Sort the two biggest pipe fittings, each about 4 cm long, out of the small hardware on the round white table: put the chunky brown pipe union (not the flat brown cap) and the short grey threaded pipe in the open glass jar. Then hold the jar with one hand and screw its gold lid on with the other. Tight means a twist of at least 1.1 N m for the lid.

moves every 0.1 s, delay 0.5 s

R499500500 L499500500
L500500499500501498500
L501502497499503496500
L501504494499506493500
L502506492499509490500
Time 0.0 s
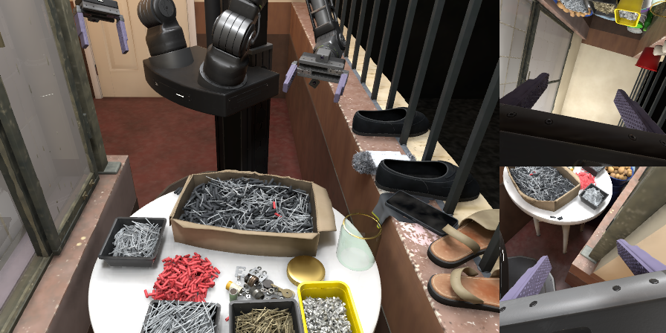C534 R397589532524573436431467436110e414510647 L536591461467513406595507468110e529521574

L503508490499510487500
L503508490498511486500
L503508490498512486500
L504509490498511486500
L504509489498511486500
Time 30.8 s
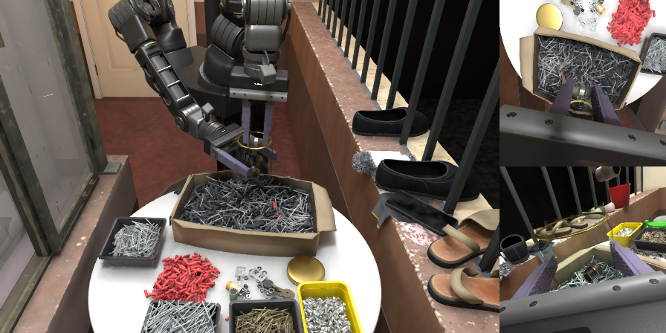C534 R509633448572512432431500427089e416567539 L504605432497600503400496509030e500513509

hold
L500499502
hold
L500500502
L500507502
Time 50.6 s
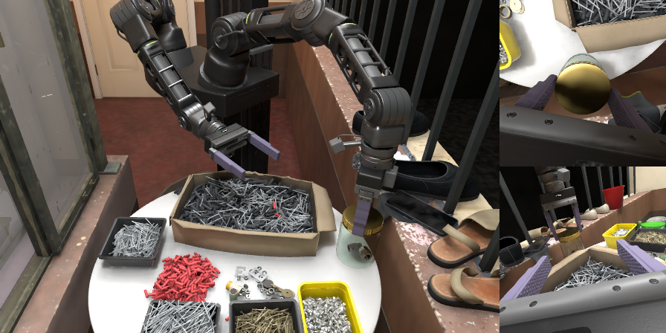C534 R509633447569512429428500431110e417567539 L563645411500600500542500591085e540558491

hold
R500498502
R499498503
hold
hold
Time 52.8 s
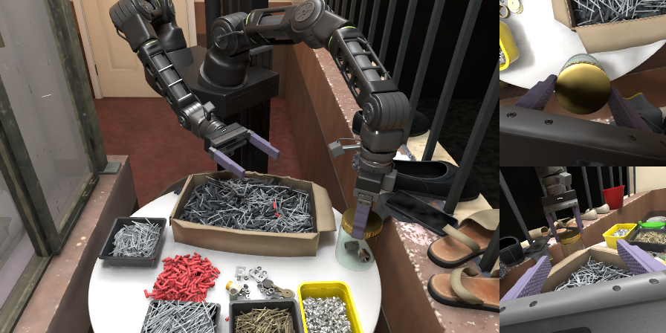C534 R509633447569512429428500431110e417566539 L563647411500600500542500591085e540559490

L499491501
L499483502499500500500
L498474505498500499500
L496468510496500498500
L492470516492500496500e503456533
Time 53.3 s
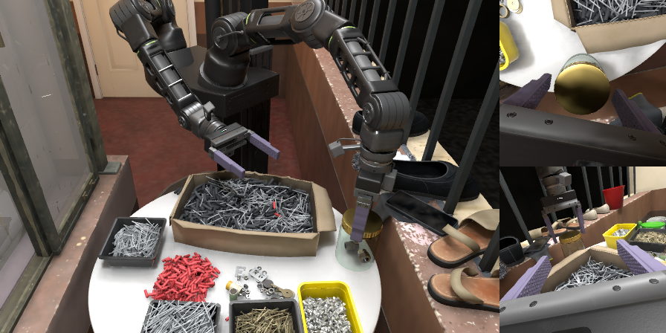C534 R509633447569512429428500431110e417566539 L563647411500600500542500591102e540559490

L488475521488500494500e499449542
L487477523488500494500
R500499501 L487480522489500494500
L490486516492500496500
L494491511495500498500
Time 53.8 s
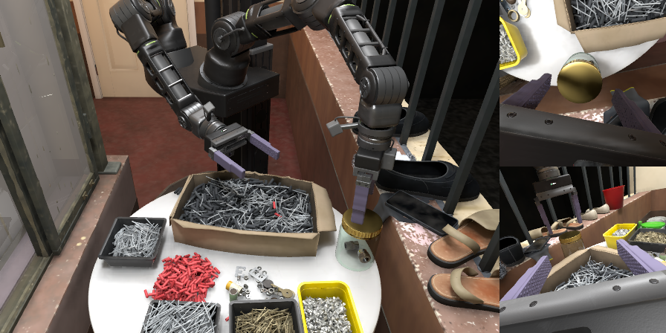C534 R509633447569512429428500430110e417566539 L562635413503600495542504591102e540550496

L497496506
L499498503
hold
hold
hold
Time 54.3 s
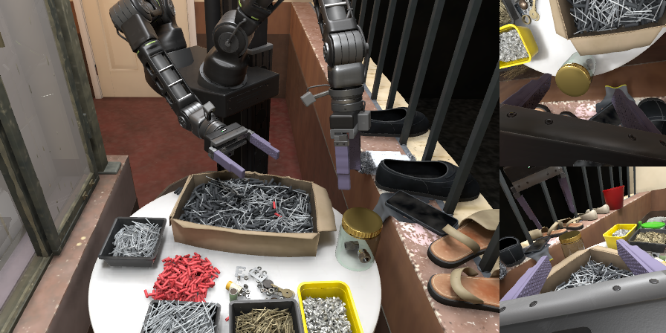C534 R509633447569512429428500431110e417567539 L556625423514596475543517589102e532524515

hold
hold
hold
hold
hold
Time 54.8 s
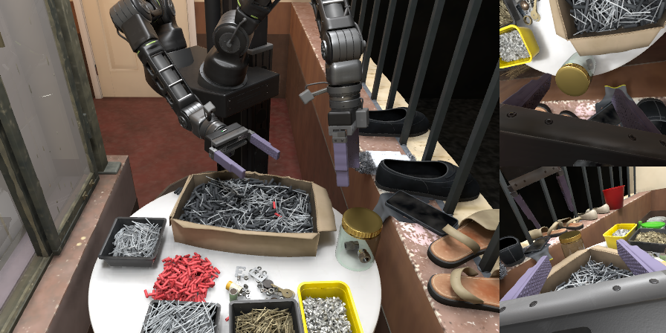C534 R509633447569512429428500431110e417567539 L556624424514596474543518588102e530521517

hold
hold
hold
hold
hold
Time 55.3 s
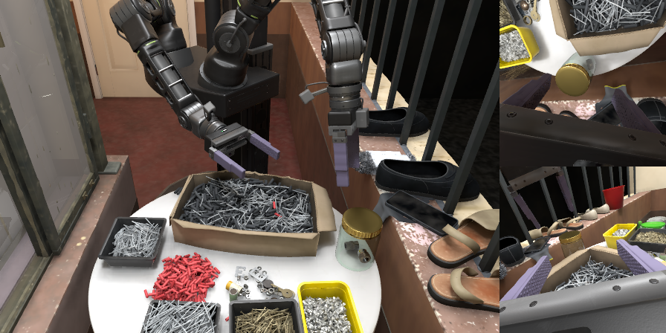C534 R509633447569512429428500431110e417567539 L556624424514596474543518588102e530521516

done
